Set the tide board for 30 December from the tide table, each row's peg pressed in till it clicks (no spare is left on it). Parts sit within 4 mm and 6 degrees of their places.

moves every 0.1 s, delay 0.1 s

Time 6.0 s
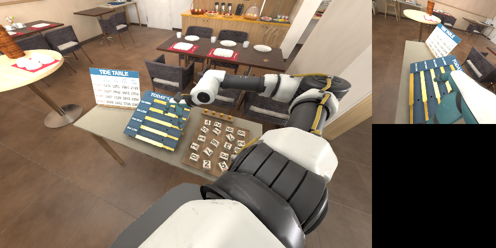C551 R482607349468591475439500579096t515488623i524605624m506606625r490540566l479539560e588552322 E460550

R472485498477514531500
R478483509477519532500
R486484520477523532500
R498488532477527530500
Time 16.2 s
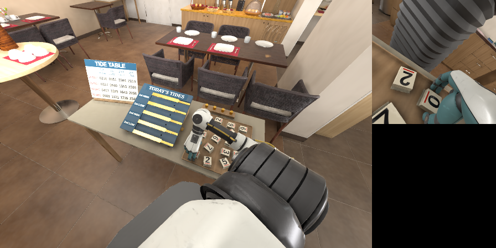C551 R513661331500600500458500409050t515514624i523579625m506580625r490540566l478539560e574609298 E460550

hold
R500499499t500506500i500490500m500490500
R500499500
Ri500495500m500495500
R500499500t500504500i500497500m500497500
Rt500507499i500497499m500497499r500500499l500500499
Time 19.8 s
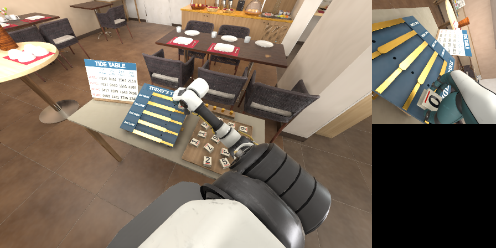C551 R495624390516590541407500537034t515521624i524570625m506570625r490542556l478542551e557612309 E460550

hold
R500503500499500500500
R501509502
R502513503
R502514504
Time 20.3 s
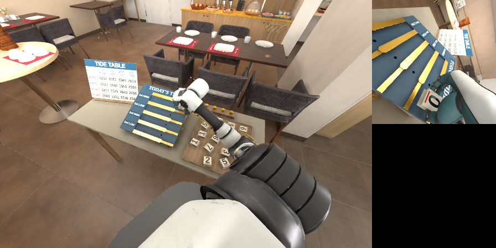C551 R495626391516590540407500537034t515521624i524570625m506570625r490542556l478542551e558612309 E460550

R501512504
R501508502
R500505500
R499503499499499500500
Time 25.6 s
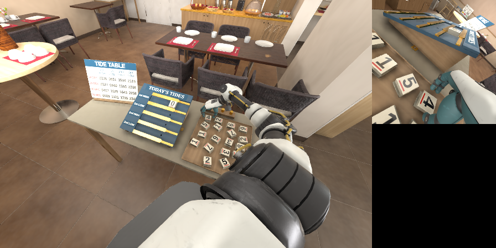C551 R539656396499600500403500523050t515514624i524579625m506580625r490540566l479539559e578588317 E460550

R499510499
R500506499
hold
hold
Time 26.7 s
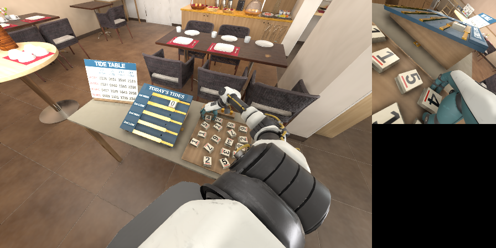C551 R540661396500600500403500523050t515514624i524579625m506580625r490540566l479539559e575592317 E460550

R499498499
hold
Rt500506500i500495500m500494500
R500499498t500510500m500490500
R501499498t500505500i500495500m500495500
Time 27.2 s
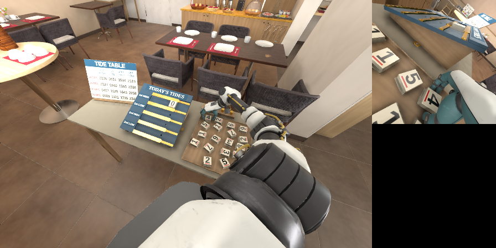C551 R539661397500600500403500523045t515516624i524577625m506577625r490540566l479539559e575592317 E460550

Rt500504500i500495500m500495500
Rt500498500i500495500m501500500
Rt500503500i500499500m500498500
Rt501513497i499497499m500495498r500501498l500500499
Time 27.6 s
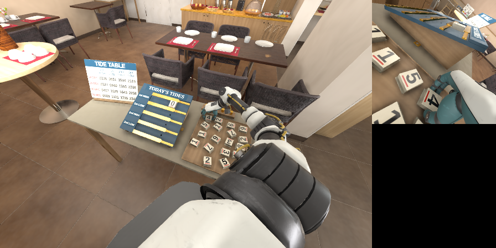C551 R540661396500600500403500523038t515519625i524572625m506572625r490540566l479539559e575592317 E460550

Rt502522495i499493498m500491497r500500497l500500497
Rt502523494i499490498m500490496l501500497
R499494499t501522494i499488497m500488496r500500497
R499489499r500500497l501501497
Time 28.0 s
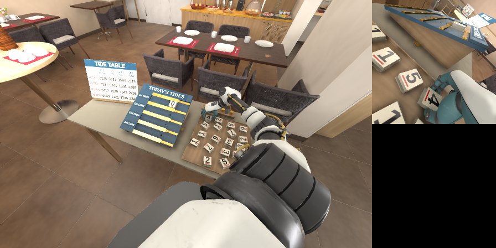C551 R540661396500600500403500523035t516522624i524572625m507572625r490540563l479539557e575592317 E460550

R500480499i499489498
R500472499501500499500r500500497
R494463497501499498500r500500497l500500498
R486456495501498497500
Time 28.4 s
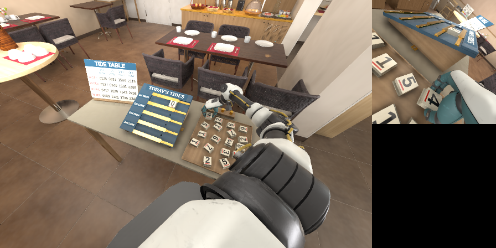C551 R540653397500600501403500523035t515522624i524572625m507572625r491540560l479540554e579587317 E460550

R475451492501496495500
R466449489502496493500t502522494r499501498l500501499
R458450488505496492500
R454454488508498492500
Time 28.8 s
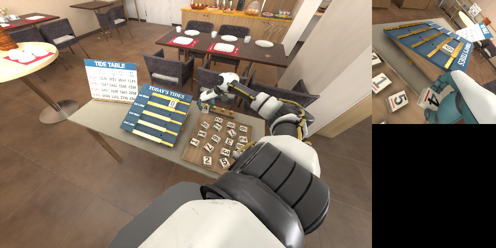C551 R529634394508600503402508518035t515522624i524572625m507572625r490540558l479540552e584577319 E460550

R453464490511500494500r500501499l500501499
R453475493514502496500
R455488495516505498500
R457498496517508500500r500502499
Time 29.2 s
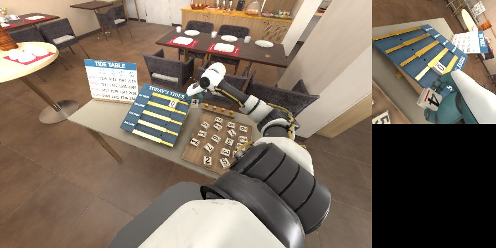C551 R511621391516597520403512521035t515522624i524572625m507572625r490541556l478541551e579584320 E460550

R462504495516509503500
R470506495514509504500
R481505495511507503500
R489504496507505502500
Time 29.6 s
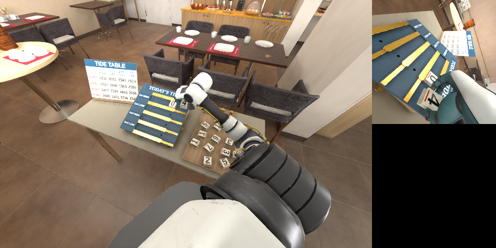C551 R497623390516592537406503534035t515522624i524572625m507572625r490543556l478542551e563606313 E460550

R495502497504503501500
hold
hold
hold
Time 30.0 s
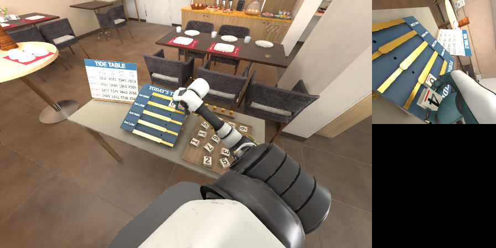C551 R495624390516590541407500538035t515522624i524572625m507572625r490543556l478542551e558612309 E460550

R501503502
R502508504499499500500
R502513505
R502514505499499500500
R501513504
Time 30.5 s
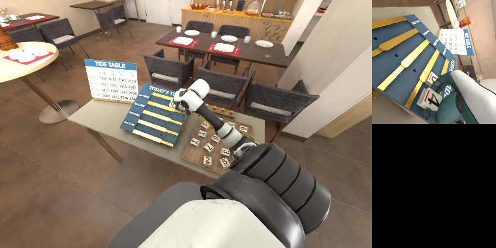C551 R496627391516590540407500537035t515522624i524572625m507572625r490543556l478542551e559612309 E460550

R501509503
R499505501
R498502499
R498501498498500500500
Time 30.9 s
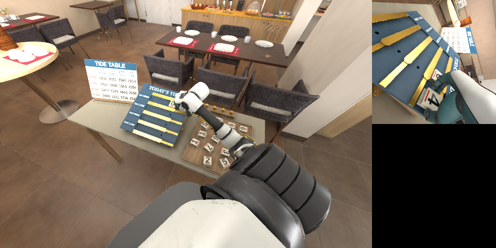C551 R497632393516591539407500537035t515522624i524572625m507572625r490543556l478542551e558613308 E460550

R498501498496500501500
R499501501493500503500
R498502504492500503500
R494501505494500502500
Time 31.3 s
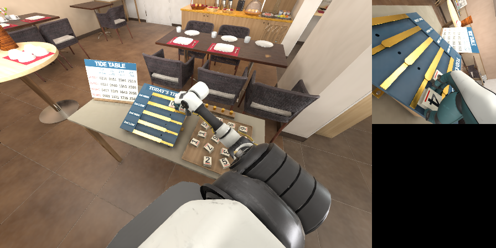C551 R496633393514593535407501536034t515522624i524572625m507572625r490543556l478542551e557612309 E460550

R488501506
R483501507
R479501509
R474500510
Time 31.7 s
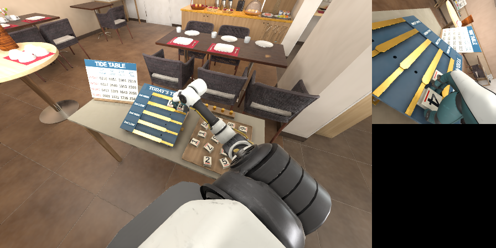C551 R492633396512595530407501536034t515522624i524571625m507571625r490543556l478542551e551612312 E460550

R471499510
R476498508501500500500
R483498505
R491498502
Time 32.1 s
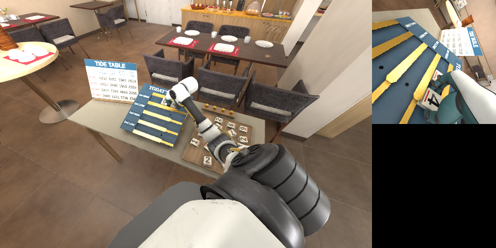C551 R482633399512595530407501536034t515522624i524571625m507571625r490543556l478542551e536614314 E460550

hold
R500498499
hold
hold
Rt501512498i499495499m499495499
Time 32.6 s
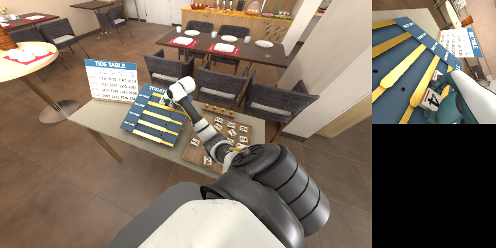C551 R480633400512595530407500536035t515522624i524572625m507571625r490543556l478542551e533614314 E460550

R501498498t500501500i500499500m500499500
R501494497t500498500i500502500m500502500
R500489495t500496500i500504500m501504500
R499482493500499500500t500494500i500507500m500507500r500499502l500499501
R499476489500498500500t500494500m500506500r500497503l501497503
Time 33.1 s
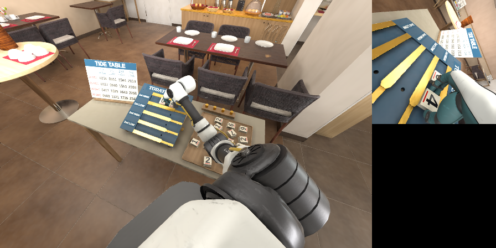C551 R480631399512595530407500536041t515519624i524575625m507574625r490543556l478542551e533614314 E460550

R504476484499493500500t500496500r500498506l501498505
R511480479497487501500t500499500r500499504
R520490473495479501500r500500503l500500502
R525499466494472500500r500500502l500500502
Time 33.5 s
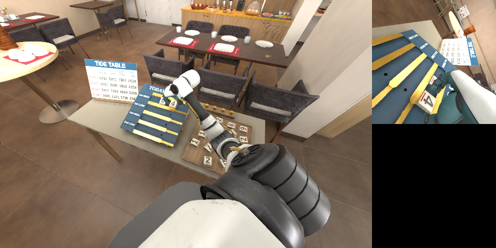C551 R483623393508595529403500524050t515514624i524579625m507580625r490541561l479539556e540612316 E460550

R529508460492466499500r500500502
R531514456490464498500r500500502
R534521453489461497500r500500502l500500502
R534526452489460497500r500500502
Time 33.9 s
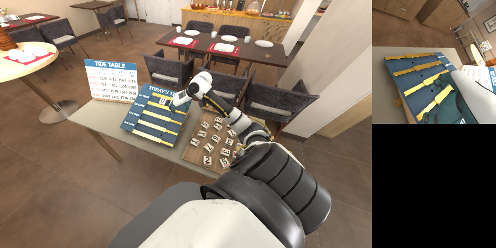C551 R494627376499598520403503478050t515514624i524579625m507580625r490541563l479539557e566600317 E460550

R535533452490460496500r500500502
R534537454491461496500l501500501
R530538459492465496500
R525534465493470496500
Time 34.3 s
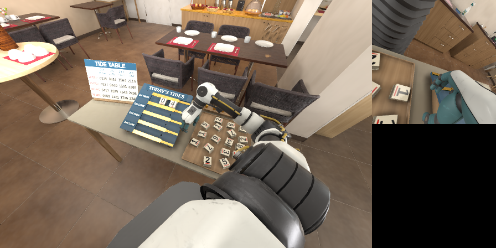C551 R508641358497600507428502430050t515514624i524579625m507580625r490541566l479539559e576594315 E460550

R517526475495479497500
R511517484497486498500
R505508491
R502502496
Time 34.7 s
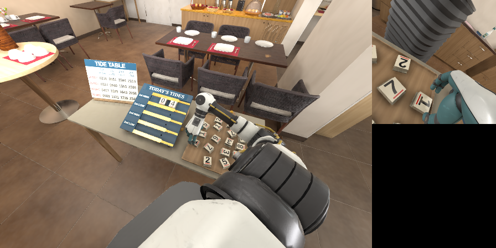C551 R514651348499600500450500414050t515514624i524579625m507580625r490541566l479539559e573601310 E460550

hold
hold
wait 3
R499500500
hold
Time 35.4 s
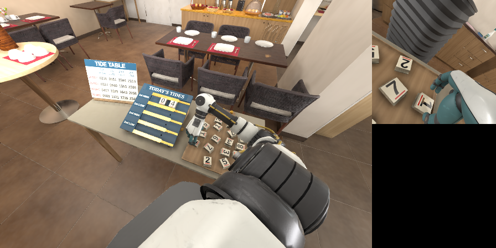C551 R515651348499600500450500413050t515514624i524579625m507580625r490541566l479539559e573601310 E460550

hold
R499498499
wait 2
R499501499
R499505499500499500500
